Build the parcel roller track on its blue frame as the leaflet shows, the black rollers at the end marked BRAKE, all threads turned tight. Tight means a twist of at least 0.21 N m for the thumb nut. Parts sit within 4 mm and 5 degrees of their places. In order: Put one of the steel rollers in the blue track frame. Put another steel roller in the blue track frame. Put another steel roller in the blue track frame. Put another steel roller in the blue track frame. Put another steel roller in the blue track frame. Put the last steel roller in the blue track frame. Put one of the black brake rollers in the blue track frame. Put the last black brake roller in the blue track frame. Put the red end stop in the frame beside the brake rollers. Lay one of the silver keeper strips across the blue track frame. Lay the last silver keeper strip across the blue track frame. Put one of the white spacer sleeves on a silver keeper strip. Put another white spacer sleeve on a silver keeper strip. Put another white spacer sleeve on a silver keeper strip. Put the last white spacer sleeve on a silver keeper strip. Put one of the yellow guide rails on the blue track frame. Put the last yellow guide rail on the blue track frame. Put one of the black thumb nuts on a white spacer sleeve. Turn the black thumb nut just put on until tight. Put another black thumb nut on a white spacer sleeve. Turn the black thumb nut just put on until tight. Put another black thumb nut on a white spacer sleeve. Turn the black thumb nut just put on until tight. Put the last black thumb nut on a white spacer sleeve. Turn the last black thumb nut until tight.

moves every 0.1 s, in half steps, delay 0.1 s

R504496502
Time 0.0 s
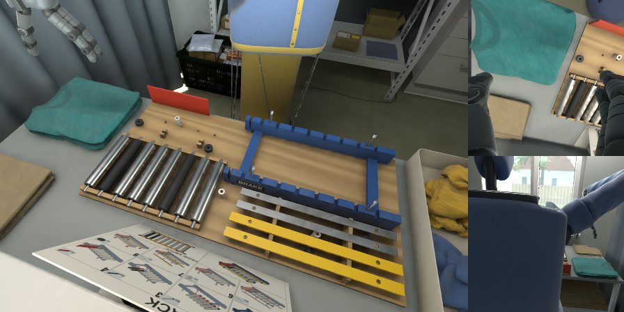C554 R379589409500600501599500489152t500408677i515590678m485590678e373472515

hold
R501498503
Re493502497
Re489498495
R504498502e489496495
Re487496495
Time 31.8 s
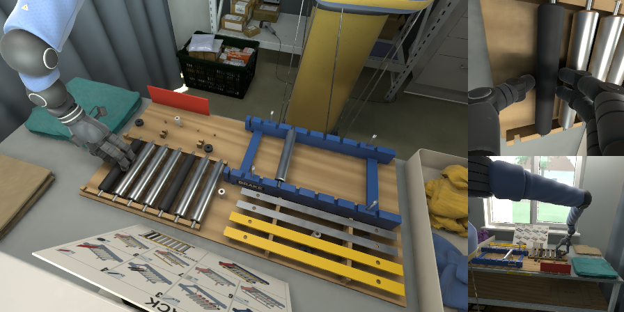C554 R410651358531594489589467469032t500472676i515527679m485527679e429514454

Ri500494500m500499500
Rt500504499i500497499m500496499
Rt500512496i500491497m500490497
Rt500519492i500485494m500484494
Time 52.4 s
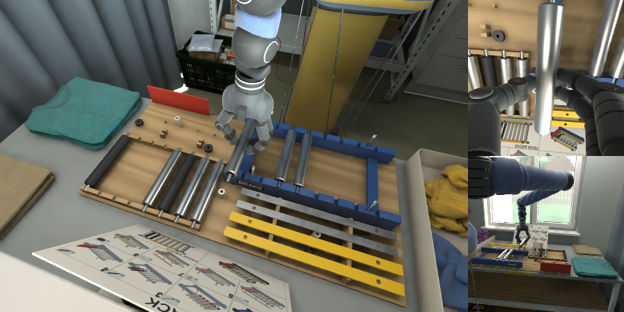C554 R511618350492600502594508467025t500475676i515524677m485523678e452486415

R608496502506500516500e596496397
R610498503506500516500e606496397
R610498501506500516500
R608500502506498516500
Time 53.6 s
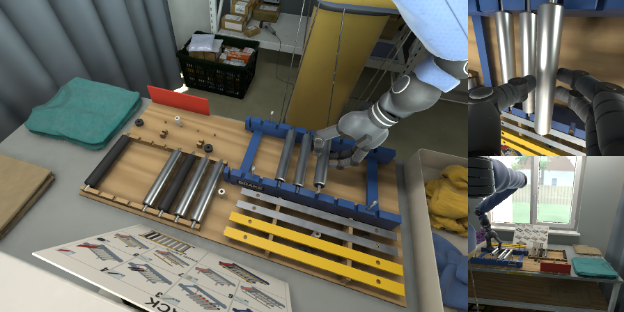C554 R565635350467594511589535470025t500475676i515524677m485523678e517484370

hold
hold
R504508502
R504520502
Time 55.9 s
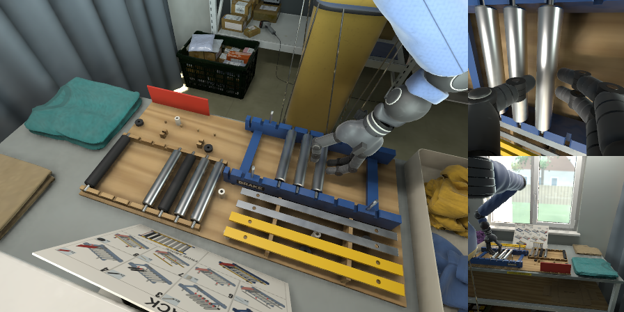C554 R566638350468594511589534470030t500473676i515526678m485526678e518484370

R450414501499500497500
R423432502499500493500
R404458501497500488500
R394482499495500485500e375482571
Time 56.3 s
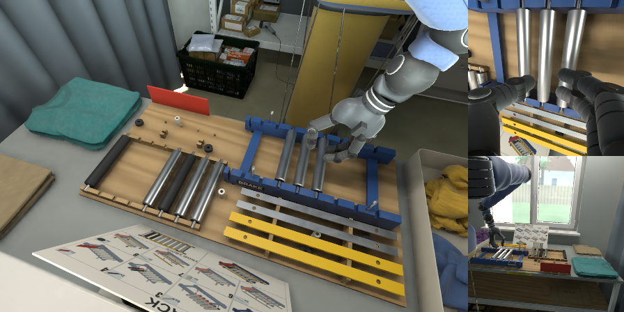C554 R552622350471595509590530469032t500472676i515527678m485527678e497472381

R392494500494500482500e375490580
R393496501494500482500
R393496501494500484500
R392496500494500482500e390510597
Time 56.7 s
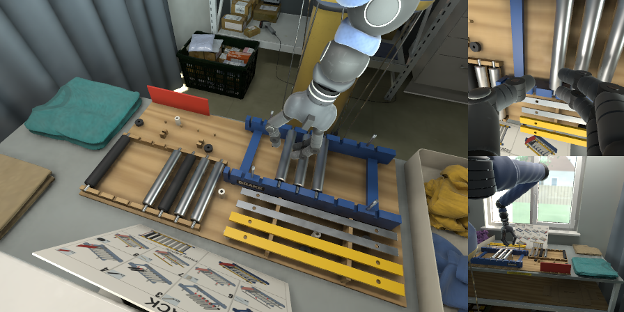C554 R528621349484599505594516469032t500472676i515527678m485527678e470471400

R392496500494500482500e396510602
R392496500493500482500e408518600
R392496500492502483500e417520599
R391496502494502484500e427520595
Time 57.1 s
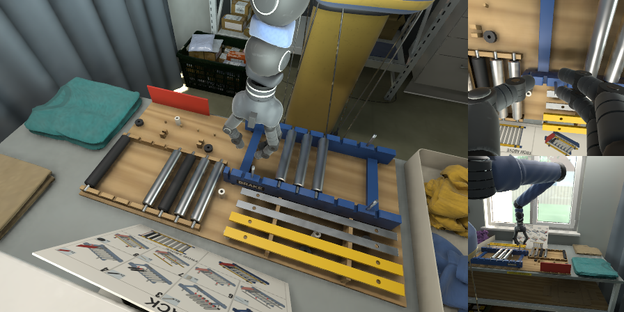C554 R507621349497600501595503468032t500472676i515527678m485527678e454472417

R391498502494500482500e432532595
R392496498493500482500e433558598
R392498500492500483500e434582600
R391498502494500484500e448582587
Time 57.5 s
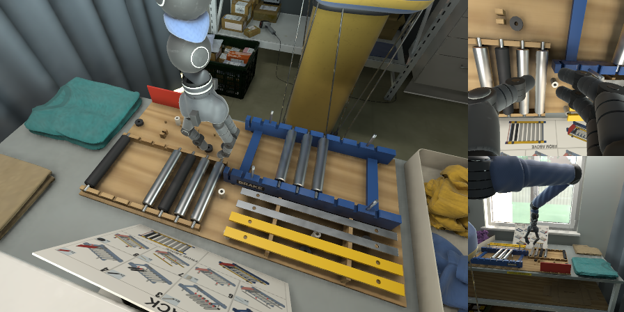C554 R479621349513599496594487468032t500472676i515527678m485527678e434484445

R391498502494500482500e464556570
R392498500494500482500e477534549
R396504499494500484500e488522528
R400520499494502489500e496528509
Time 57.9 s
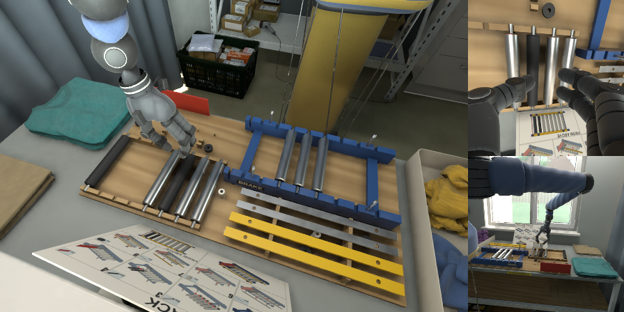C554 R454622349526596492591472469032t500472676i515527678m485527678e428493457

R416528499496502494500e497542501
R441530501e498540495
R469522502498500499500
R493506501
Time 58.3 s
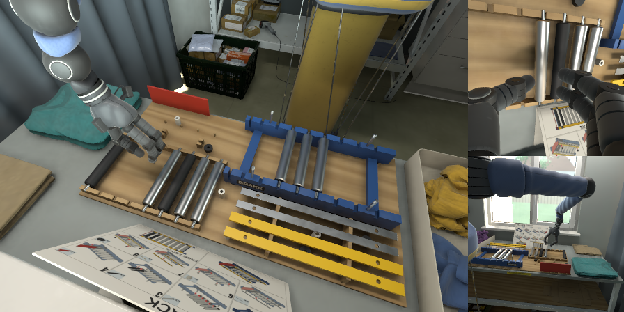C554 R437628348532594490589467469032t500472676i515527678m485527678e428499457

hold
hold
hold
R507516499
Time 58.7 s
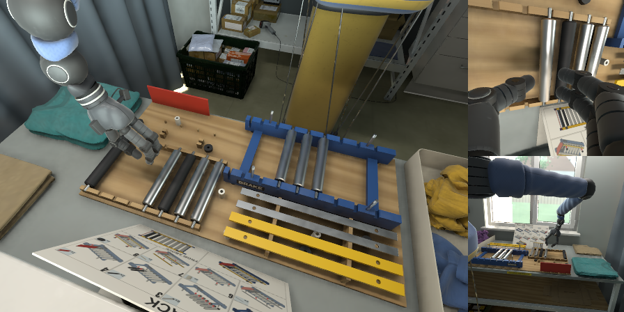C554 R437629349532594489589466469032t500472676i515527678m485527678e428499458

R515538495
R525560493
R529572493
R525564493
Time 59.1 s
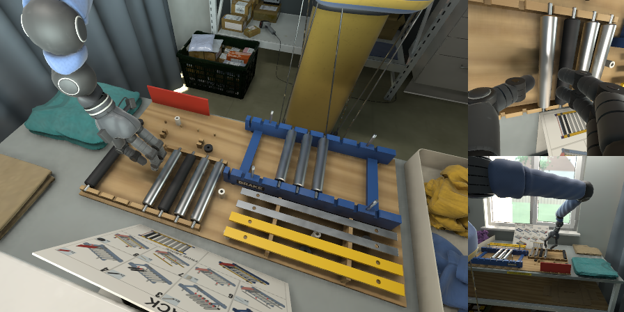C554 R441640347532594490589467469032t500472676i515527678m485527678e429506452

R517546496e509526473
R514530497
R513522499
R508512501
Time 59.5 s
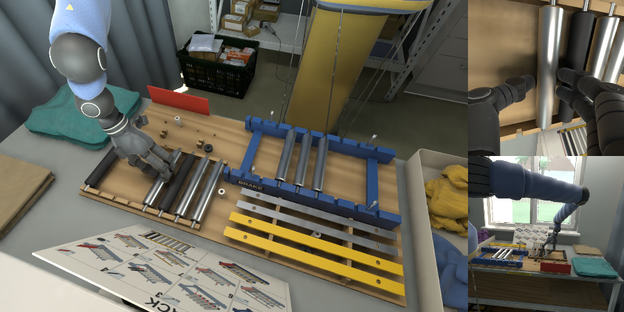C554 R443649346532594489589467469032t500472676i515527678m485527678e431509450

hold
hold
Rt500503500i500496500m500495499
Rt500504500i500495500m500494500
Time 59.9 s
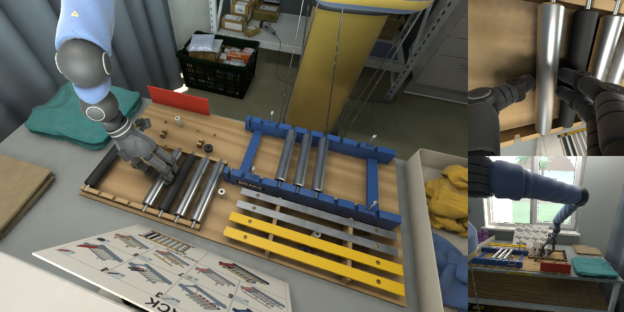C554 R444651346531594489589467469032t500472676i515527678m485527678e431510449

Rt500504500m500499500
Rt500503499i500497499m500497499
Rt500511496i500491497m500491497
Rt500519493i500485495m500484495
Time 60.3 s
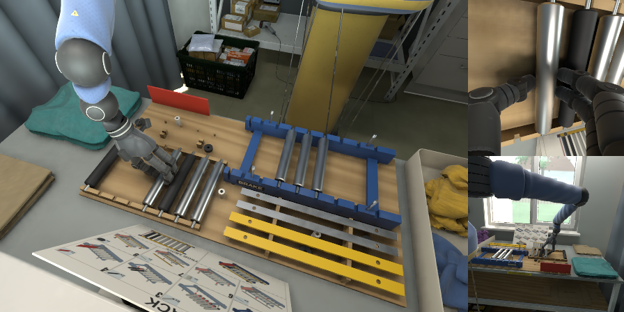C554 R444651346531594489589467469027t500475676i515525678m485525678e431510449

Rt500520492i500484494m500483494
Rt500520492i500483494m500482494
Rm500483494
hold
Rt500519493i500484495
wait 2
R504474502
R506450502
R514420502
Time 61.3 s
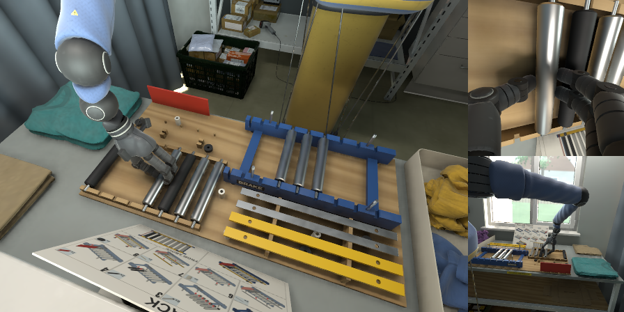C554 R444648346531594489589467469025t500475676i515524678m485524678e430508451

R525402502e494458515
R534394501501500503500t500518493i500485495m500485495
R548400501503500503500
R569420501504500506500
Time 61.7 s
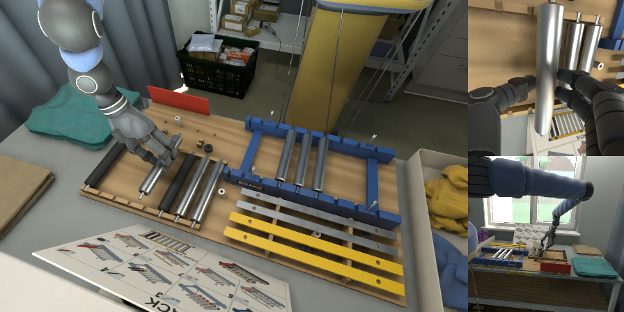C554 R450628346530595489590468469026t500475676i515523678m485523678e428498457

R587442500504500510500e508470482
R600466499505500513500
R608486500507500514500
R612496502508500517500e528492434
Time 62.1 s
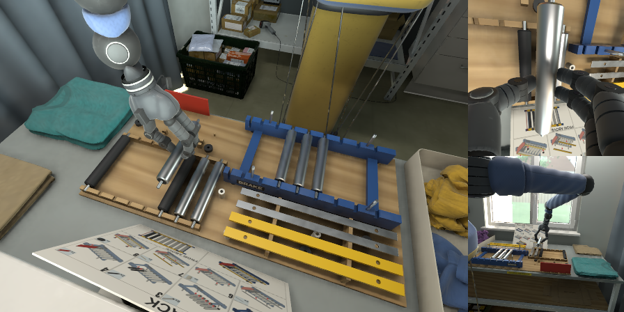C554 R469618346522597492592477468026t500475676i515523678m485523678e431493450

R610494501506500516500e532488429
R610494503506498516500e536488426
R610496503506498516500e544490417
R610498503506500516500e553490410
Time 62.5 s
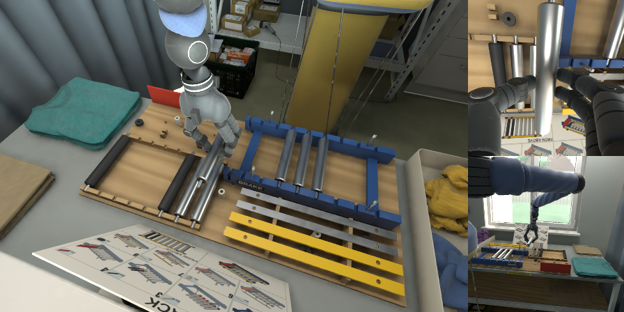C554 R490618346510599496594489467026t500475676i515523678m485524678e436491438

R610494501506500516500e562488405
R610496501506500516500e570490401
R610496501506500516500e576490402
R608496502506500518500
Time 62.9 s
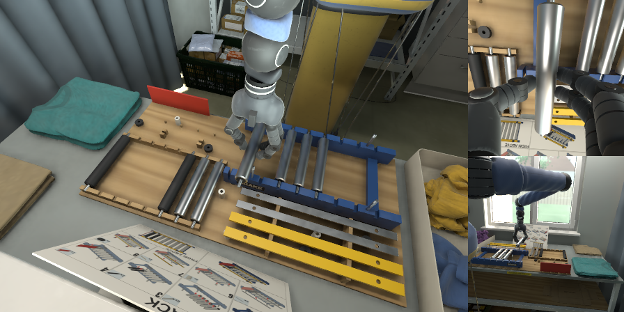C554 R517618346496600501594504467026t500475676i515523678m485524678e455487412

R610496503506500518500
R610496501506500516500e607498402
R610498501506500516500e613498407
R610496503506500516500e616502415
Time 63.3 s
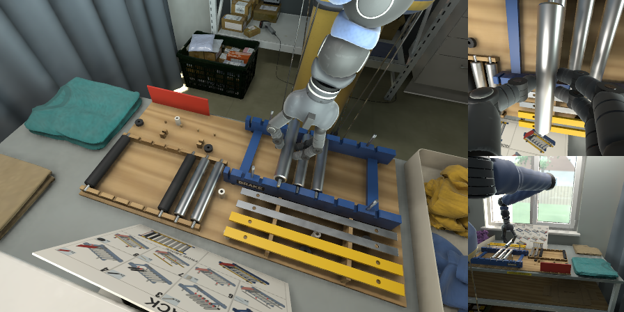C554 R540618346483598506593518468026t500475676i515523678m485524678e478485390

R608500502506498516500e623508420
R606512501506500516500e627518426
R601528503505500515500e623528435
R585552504502500510500e625510446
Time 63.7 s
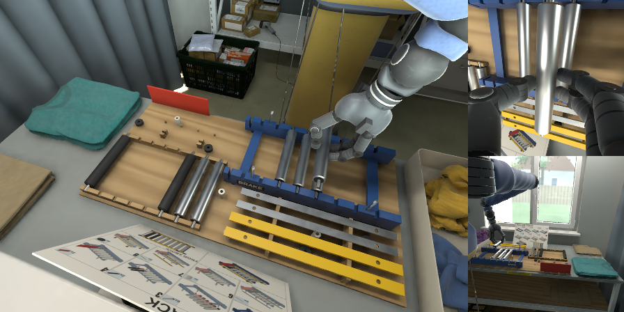C554 R564621346471595510590531469026t500475676i515524678m485524678e506489373

R568566503502500505500e617486458
R545558502e594486472
R526540500e558488486
R510520502e524494495
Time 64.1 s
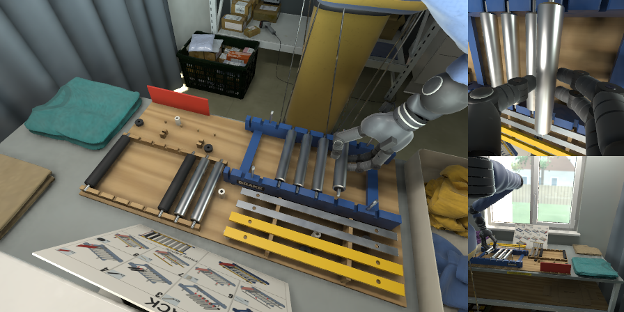C554 R576633346467593512588535470026t500475676i515524678m485524678e525486367

Re500500500
hold
hold
R504512500
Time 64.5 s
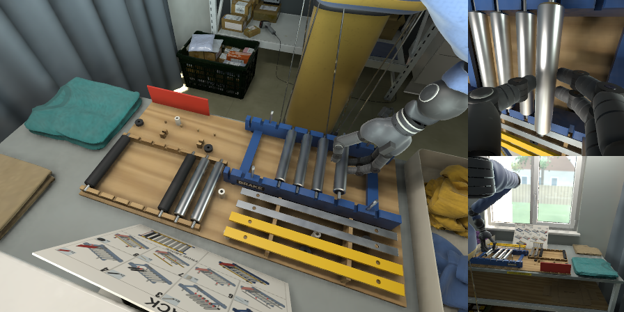C554 R577635346468594512589535470026t500475676i515524678m485524678e528485366

R504528500
R502532501497500501500
R502526501
R502514501
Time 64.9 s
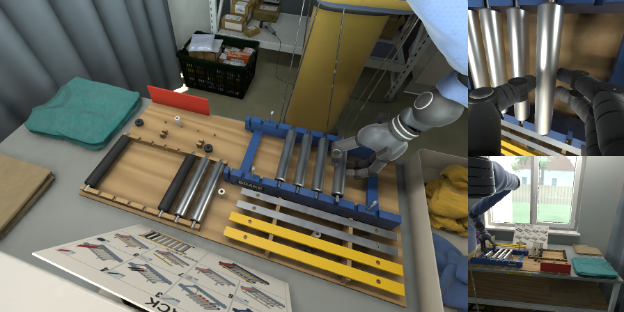C554 R577642346467594511589534469026t500475676i515523678m485524678e529491366

hold
hold
Rt500514495i500489496m500489496
Rt500505499i500496499m500496499
Rt500499500i500501500m500501500
